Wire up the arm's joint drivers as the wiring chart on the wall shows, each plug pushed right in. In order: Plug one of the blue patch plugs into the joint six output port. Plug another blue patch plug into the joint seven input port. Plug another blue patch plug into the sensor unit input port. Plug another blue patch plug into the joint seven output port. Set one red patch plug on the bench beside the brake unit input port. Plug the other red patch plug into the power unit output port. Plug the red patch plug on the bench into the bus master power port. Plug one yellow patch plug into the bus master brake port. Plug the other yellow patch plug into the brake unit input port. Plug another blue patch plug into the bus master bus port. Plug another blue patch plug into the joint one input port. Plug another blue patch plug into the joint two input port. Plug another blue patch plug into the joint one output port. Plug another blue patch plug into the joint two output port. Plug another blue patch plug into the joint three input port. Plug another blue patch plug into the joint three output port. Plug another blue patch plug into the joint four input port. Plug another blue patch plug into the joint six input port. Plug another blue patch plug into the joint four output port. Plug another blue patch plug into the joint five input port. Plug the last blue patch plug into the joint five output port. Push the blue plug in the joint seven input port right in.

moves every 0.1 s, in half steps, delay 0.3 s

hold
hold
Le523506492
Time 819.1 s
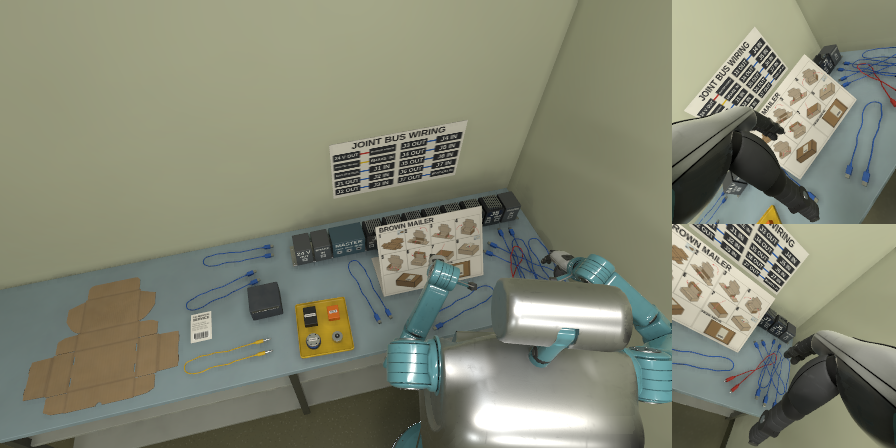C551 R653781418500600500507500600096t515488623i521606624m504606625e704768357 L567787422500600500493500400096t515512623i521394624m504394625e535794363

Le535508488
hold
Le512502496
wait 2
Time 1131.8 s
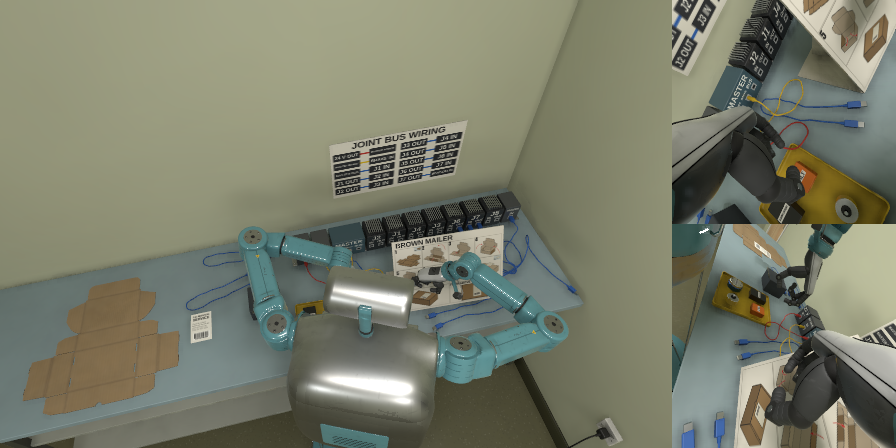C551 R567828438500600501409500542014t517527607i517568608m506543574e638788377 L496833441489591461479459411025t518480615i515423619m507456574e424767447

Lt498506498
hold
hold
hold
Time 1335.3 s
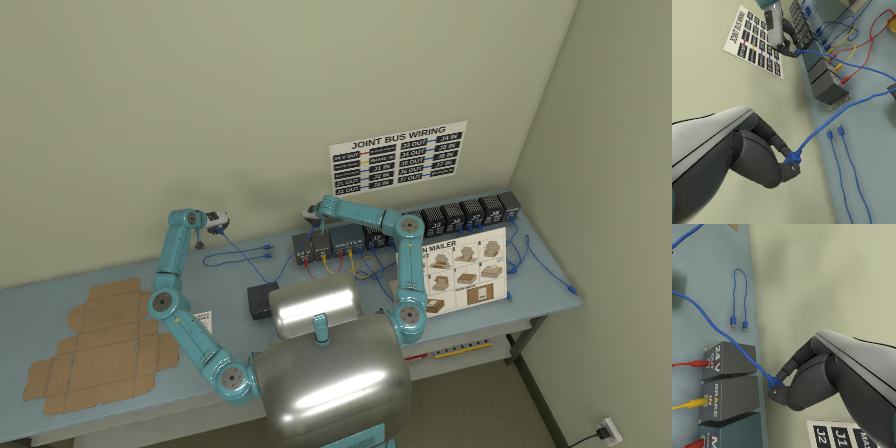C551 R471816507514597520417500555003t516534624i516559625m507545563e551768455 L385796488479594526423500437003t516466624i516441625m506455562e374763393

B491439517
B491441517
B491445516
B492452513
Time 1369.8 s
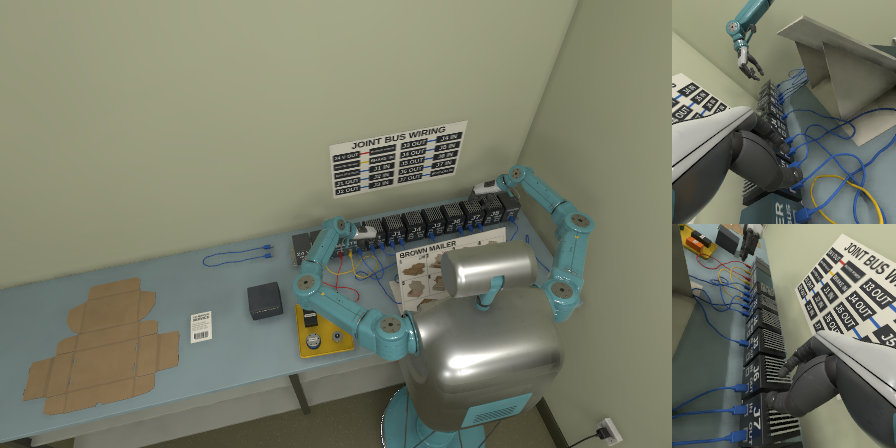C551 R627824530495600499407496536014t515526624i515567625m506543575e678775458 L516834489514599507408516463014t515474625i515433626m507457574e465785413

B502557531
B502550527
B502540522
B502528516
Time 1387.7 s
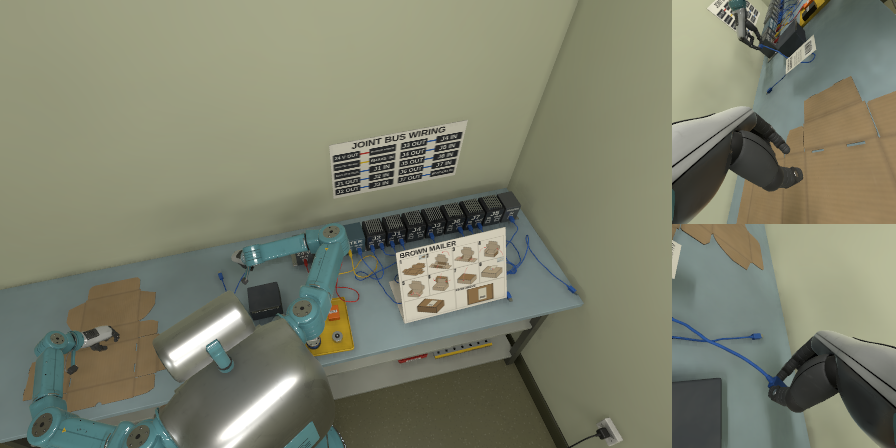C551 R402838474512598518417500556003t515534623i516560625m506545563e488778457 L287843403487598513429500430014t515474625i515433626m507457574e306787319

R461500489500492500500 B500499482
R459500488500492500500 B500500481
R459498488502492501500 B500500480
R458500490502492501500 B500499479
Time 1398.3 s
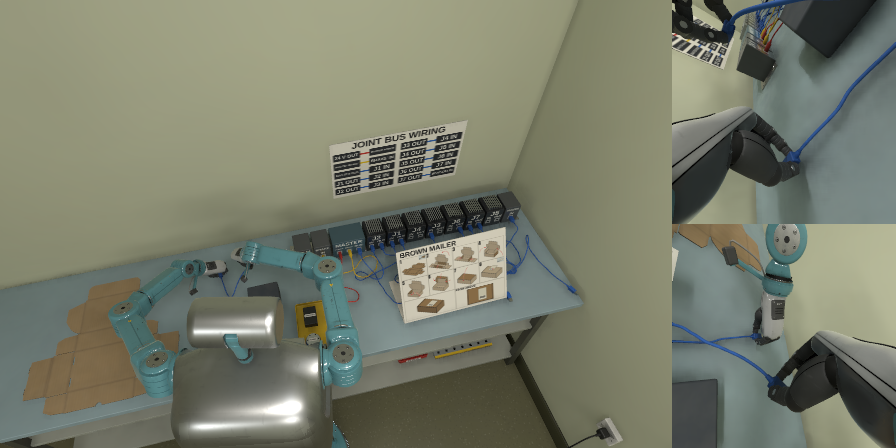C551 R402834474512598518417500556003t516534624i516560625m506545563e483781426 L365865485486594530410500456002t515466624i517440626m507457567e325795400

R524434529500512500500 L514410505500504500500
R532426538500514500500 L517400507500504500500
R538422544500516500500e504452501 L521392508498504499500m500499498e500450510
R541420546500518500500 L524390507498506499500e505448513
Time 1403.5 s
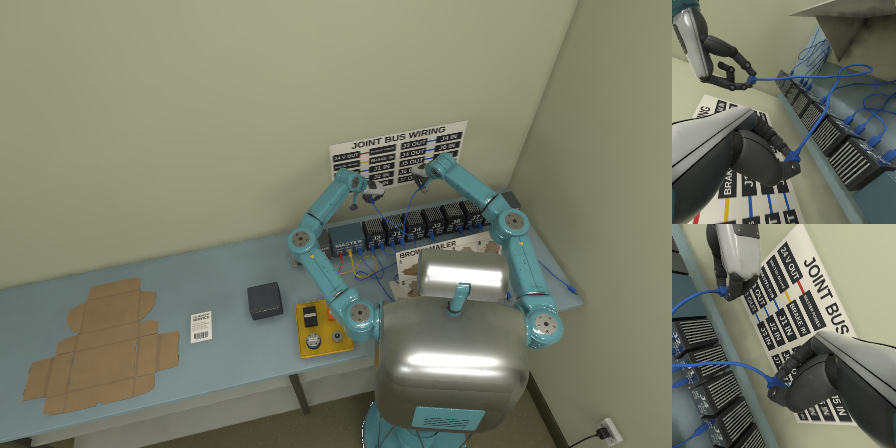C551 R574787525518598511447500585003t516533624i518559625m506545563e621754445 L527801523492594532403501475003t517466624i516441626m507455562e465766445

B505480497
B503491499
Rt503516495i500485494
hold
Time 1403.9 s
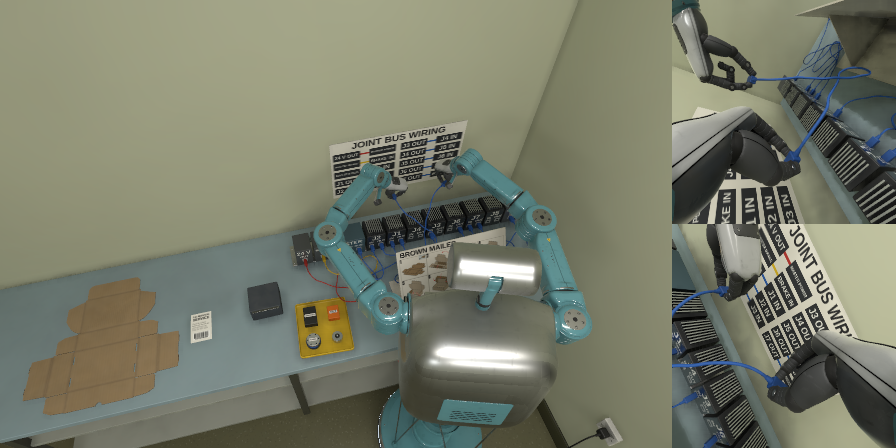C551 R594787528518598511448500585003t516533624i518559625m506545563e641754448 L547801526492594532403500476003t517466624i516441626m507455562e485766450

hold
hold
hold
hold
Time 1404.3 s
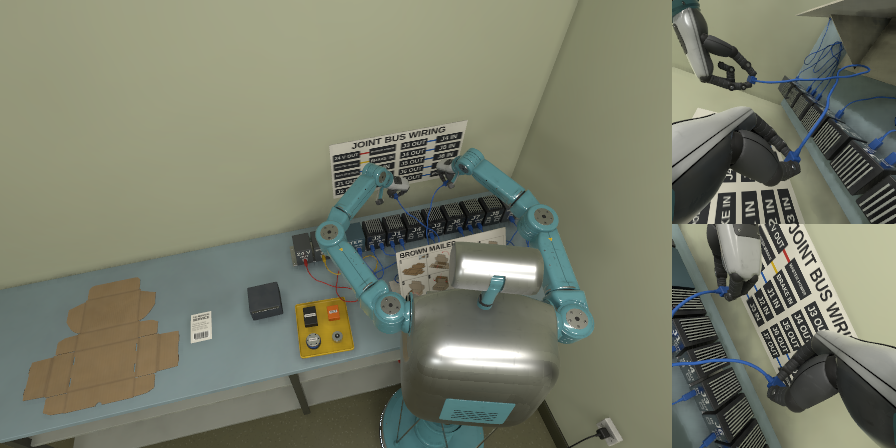C551 R594787528519598511448501585003t517533624i516559624m506544563e643754448 L547801527493594532403501476003t517466624i516441626m507455562e487766450

hold
hold
hold
Lt500482494i503519492
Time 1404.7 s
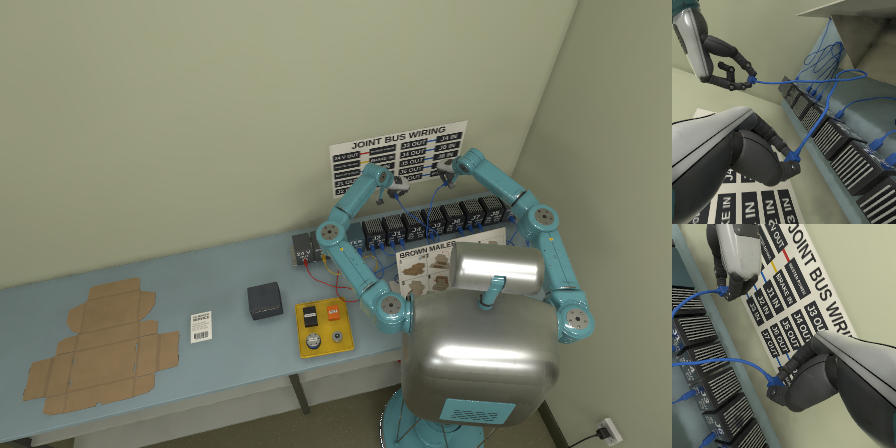C551 R594787528519598511448500585003t517533624i516559624m506544563e643754448 L547801527493594532403501476003t517466624i516441626m507455562e487766450

hold
hold
hold
hold
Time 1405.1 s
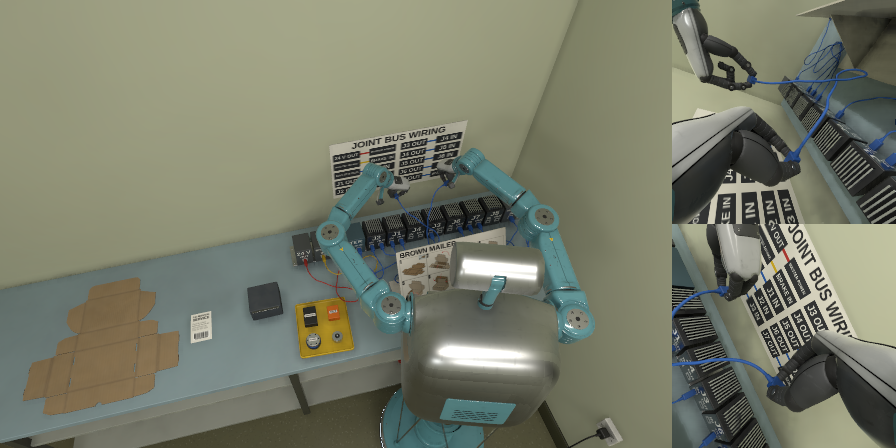C551 R594787528519598511448500585003t517533624i516559624m506544563e643754448 L547801527493594532403501476003t516466624i516441625m507455562e487766450

hold
Rt501516495m500501500
R502502501 L501502498
R507510500500502500500 L508510496
R515522503500504500500 L513522492
R525538506501506498500 L525540486500502500500
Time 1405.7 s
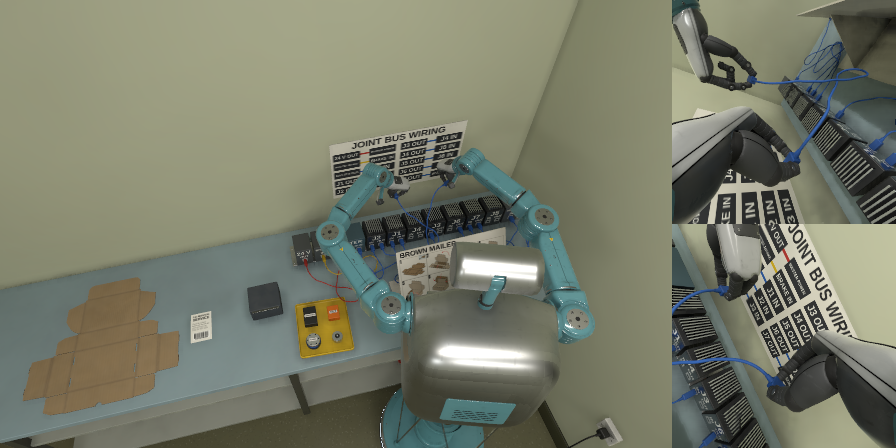C551 R594787528519598511448500585003t517533624i516559624m506545563e643754448 L547801527493594532403501476003t515466625i516441625m507455562e487766450

R537554507501508498500 L535556478
R547570509501510498500 L546572474500502500500
R552576510500510500500 L551580470500502500500
R550576509500510500500t500516494i503485494 L552582468500504500500e511528505
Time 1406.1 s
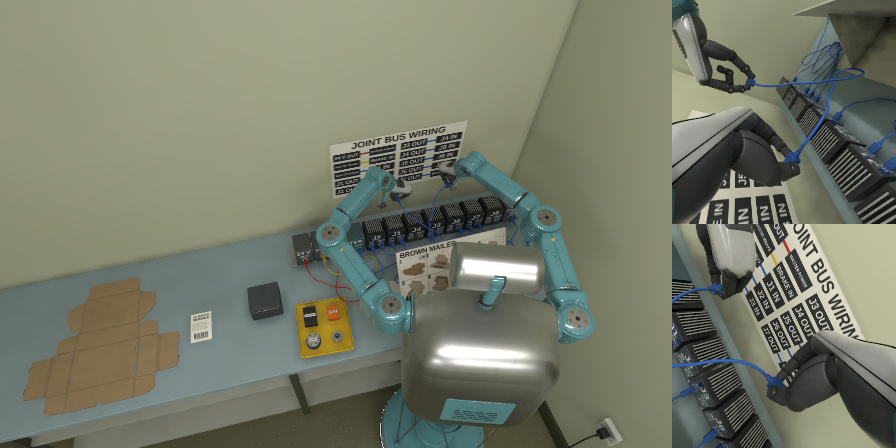C551 R597791529519598511450500587004t517533624i516559624m506545563e647756449 L550805525493594532403501476003t515466625i516441625m507455562e487768450

R544568507501510498500 L548582470e514524508
R535554505501510498500 L540578474500502500500e514530505
R528542505 L533574477e514532505
R521530505501504498500 L525566481
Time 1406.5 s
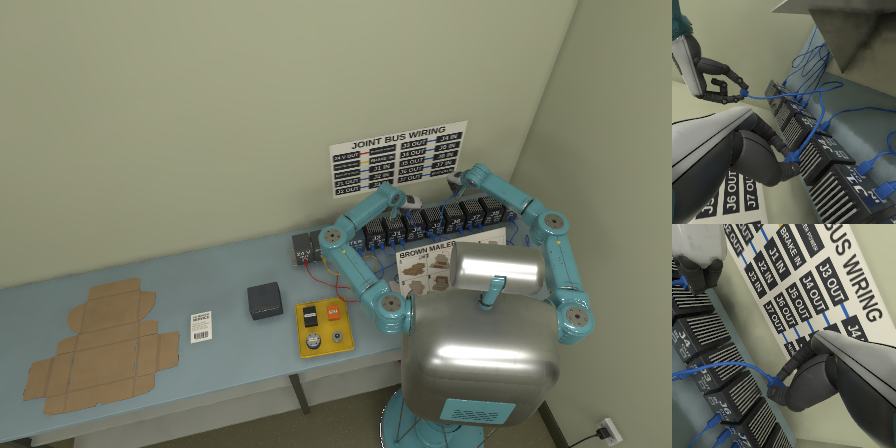C551 R608807531521597510457500590004t517533624i516559624m506545563e656764450 L561822519493594532402500478003t515466625i516441625m507455562e489775451

R515522503 L520564485
R509514501500502500500 L518554488
R507510500500502500500 L513544489
R506508502500502500500 L510530493
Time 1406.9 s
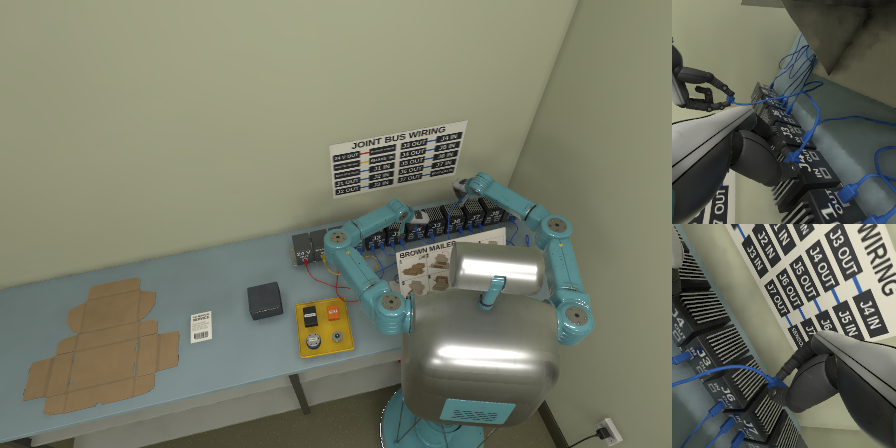C551 R615817532522597509462500592003t516534624i517559625m506545563e660769450 L568838514493594532402500479003t515466625i516441625m507455562e492781452

L506520495
R502502501 L503510500
hold
hold
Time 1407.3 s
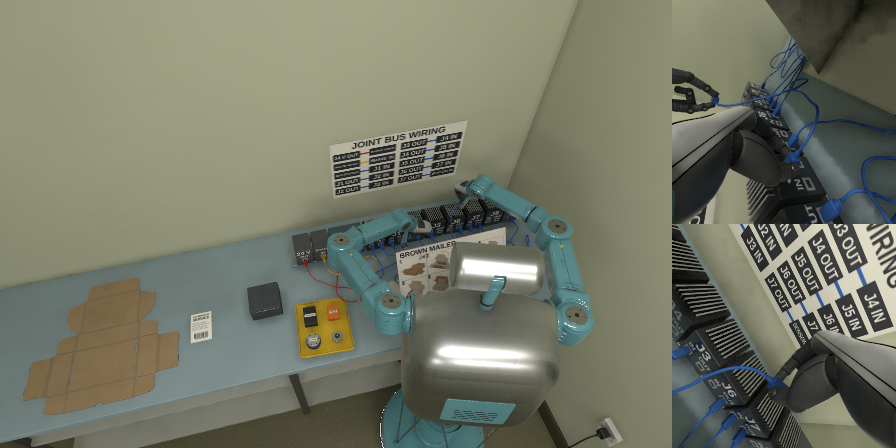C551 R616819532523597509463500593003t516534624i517559625m506545563e661770449 L571847512493594532402500479003t515466625i516441625m507455562e494786453

hold
hold
hold
L498498499
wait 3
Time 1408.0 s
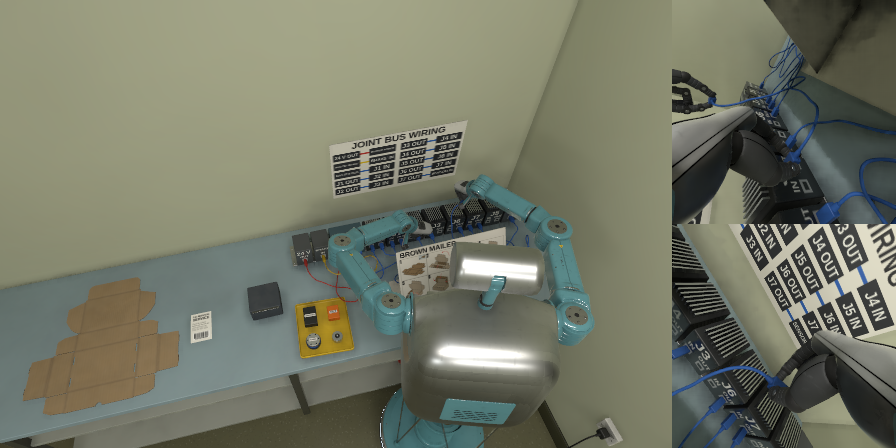C551 R616819532523597509463500593003t516534624i517559625m506545563e661771449 L572849512493594532402500479003t515466625i516441625m507455562e494787453

hold
L499502502
L499510502
Rt503516495 L497520500
L493534500501500498500
L489544502502500497500
L488548504
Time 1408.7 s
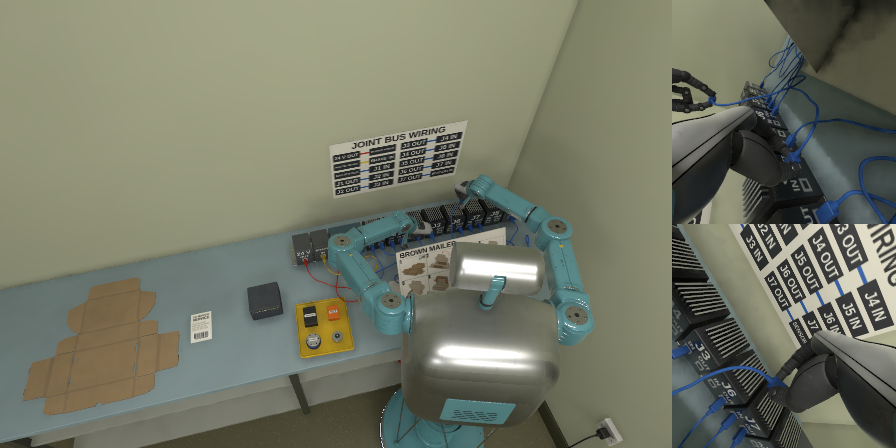C551 R616819532523597509463500593003t516534624i517559625m506545563e661771449 L571849512493594532402500479003t515466625i516441625m507455562e494787453

L491542506502500497500
L495528504
L497514505
hold
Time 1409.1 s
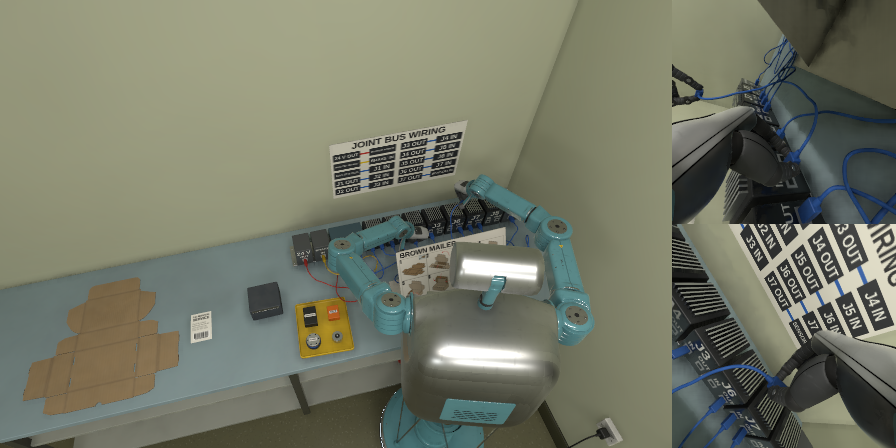C551 R616819532523597509463500593003t516533624i517559625m506545563e661771449 L570858512495594533402502479003t515466625i516441625m507455562e494792451

hold
hold
hold
hold
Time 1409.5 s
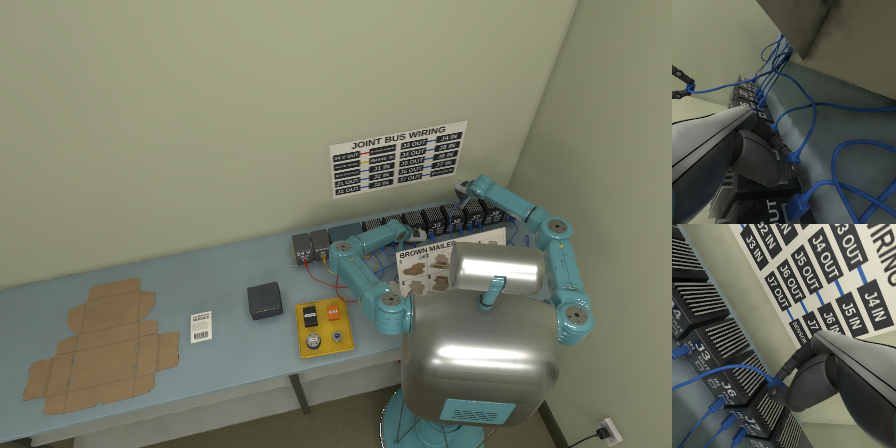C551 R616819532523597509463500593003t516533624i517559625m506545563e661771449 L569862513496594534402503479003t515466625i516441625m507455562e495794451

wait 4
L499500502t503481493i503517493
L498500503502500501500
L498498506
L499498509
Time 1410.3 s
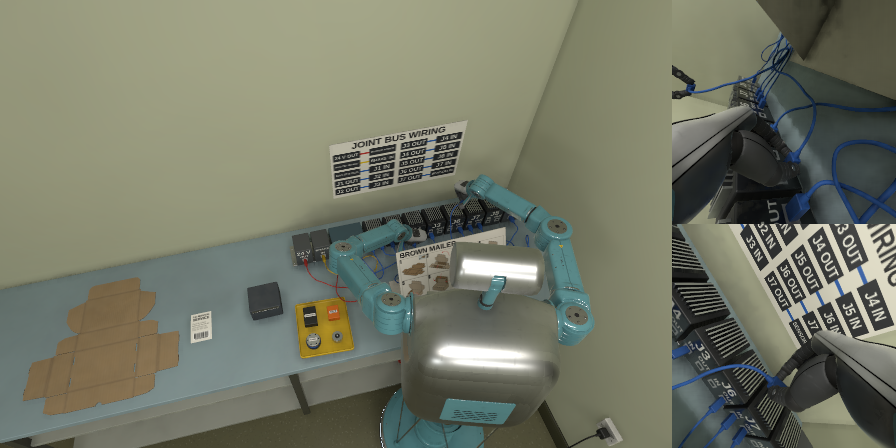C551 R616819532523597509463500593003t516533624i517559625m506545563e661771449 L569862513496594534402503479003t515466625i516441625m507455562e495794451

L497500510
L497500508
L497500508
L496500509
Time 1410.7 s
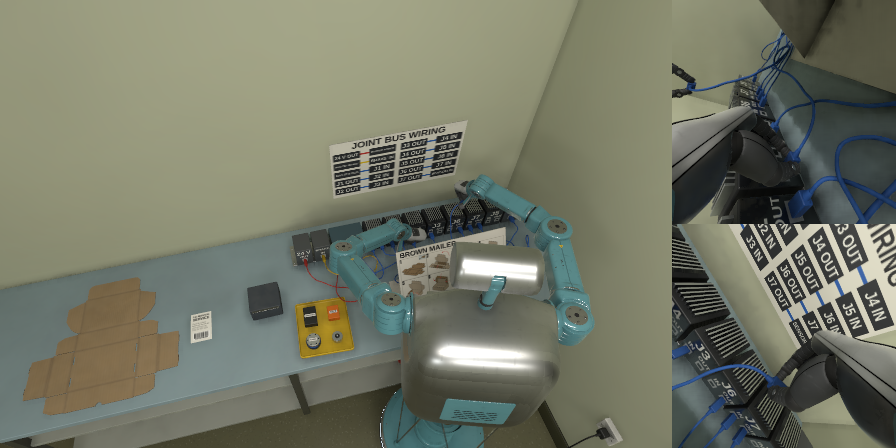C551 R616819532523597509463500593003t516533624i517559625m506545563e661771449 L568862515495594534402503479003t516466624i516441625m507455562e495794451

Lt500482494i503518493
hold
hold
L493502507e499492502
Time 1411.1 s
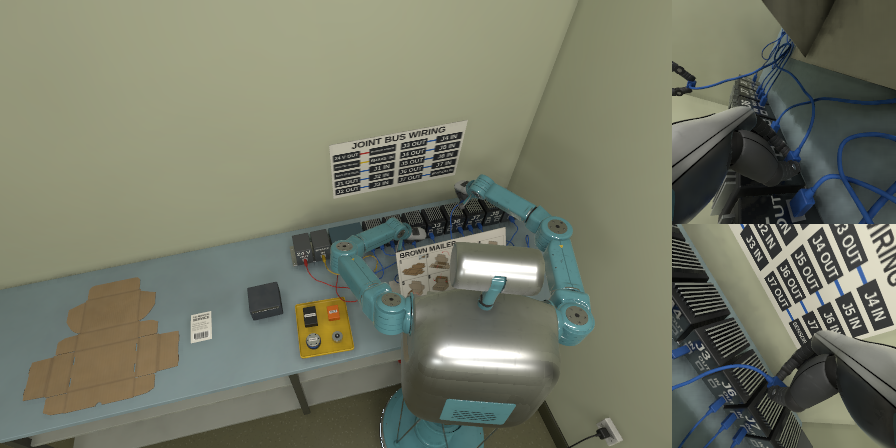C551 R617819532523597509463500593003t516533624i517559625m506545563e661771449 L568862515496594534402503479003t517466624i516441625m507455562e496794451

L491502509
L490500510
L491502509
L493502507502498501500
L493502507
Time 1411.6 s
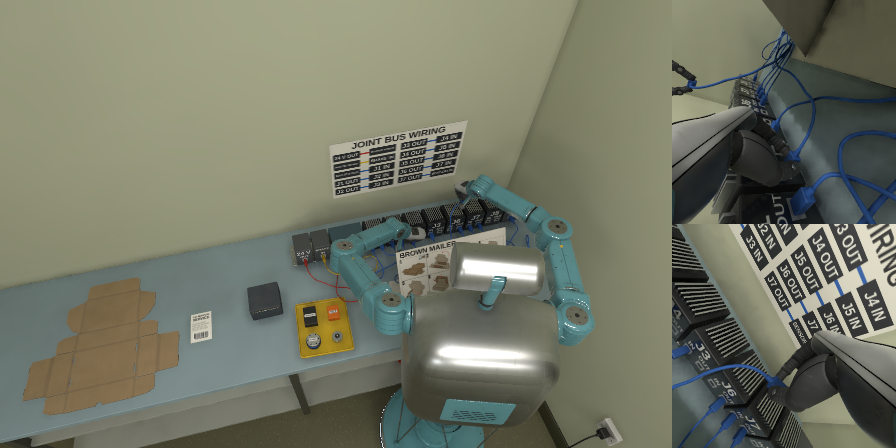C551 R617819532523597509463500593003t516533624i517559625m506545563e661771449 L568862516496594534402503479003t516466624i516441625m507455562e496793452

hold
hold
hold
hold
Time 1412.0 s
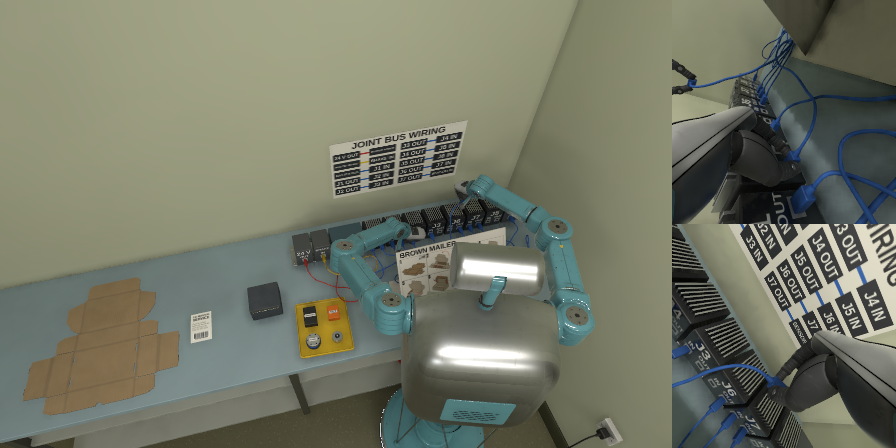C551 R617819532523597509463500593003t516533624i517559625m506545563e661771449 L568862516495594535402503479003t516466624i516441625m507455562e496793452

Ri502486494
Lt502472488i506529486m500500501
Lt504461479i509539477
Lt504460478i509539476
L490502510
L490502515i509540476
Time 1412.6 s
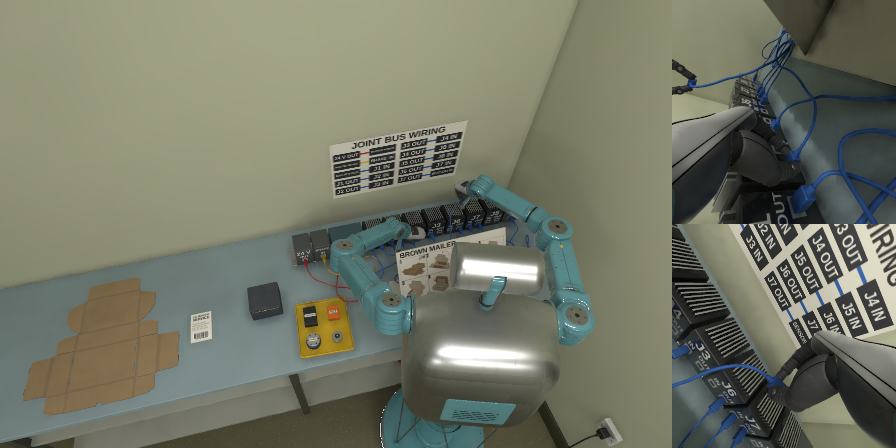C551 R617819532523597509463500593003t516534624i517559624m506545563e661771449 L568862516495594535402503479002t516465624i516441625m507455563e496793452

L487502518
L485500521
L484502523
L484502523503496502500
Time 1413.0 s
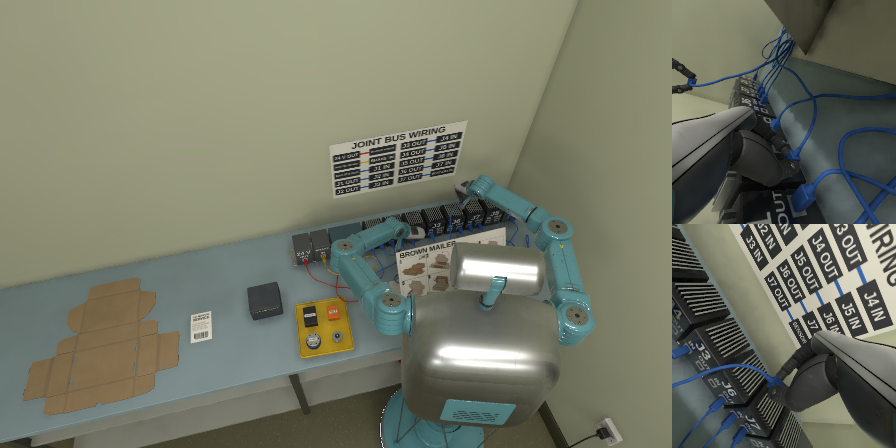C551 R617819532523597509463500593003t516534624i517559624m506545563e661771449 L567862516496594534402503479001t517464624i516440625m507455563e496793452

Lt503463479
L489502512502498501500t504461478i508540476
L497502505
L500502500500500500500
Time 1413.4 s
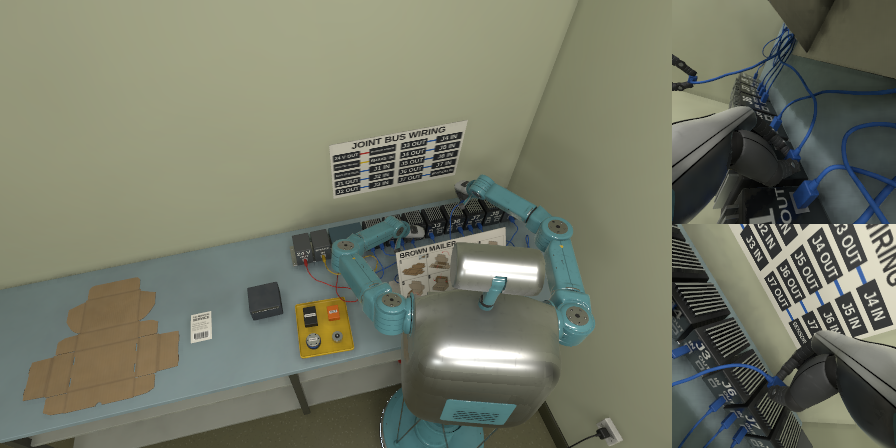C551 R617819532523597509463500593003t516534624i517559624m506545563e661771449 L567862518495594534402503479001t517464624i516440625m507455563e496793452

hold
hold
hold
hold
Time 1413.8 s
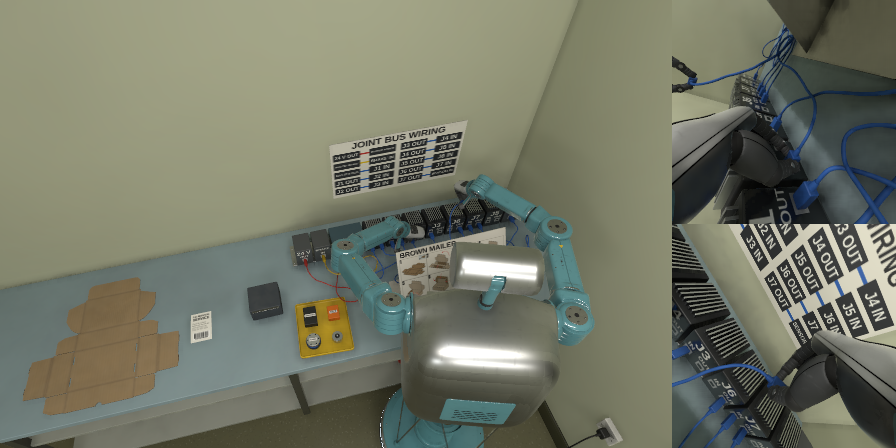C551 R616819532523597509463500593003t516534624i517559624m506545563e661771449 L567862517496594534402503480001t517464624i516440625m507455563e496793452

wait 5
Lt504466482i507535481
Lt501485494i502516494
Lt500501500i500499500
Lt500501500
Lt500501500i500498500
Lt500501500i500498500
Lt500504500i500496500
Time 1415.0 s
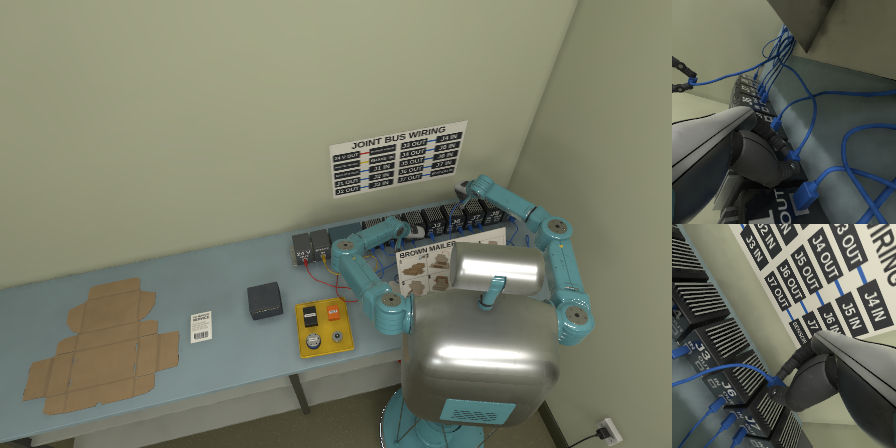C551 R617819532523597509463500593003t517534624i517559624m506545563e661771449 L567862517496594534402503479003t516465624i515440625m507455563e496793452

Lt499509500i500493500m500499503
Lt499507500i500495500m500501506
Lt499504500i499498500m499500506
Lm499500506
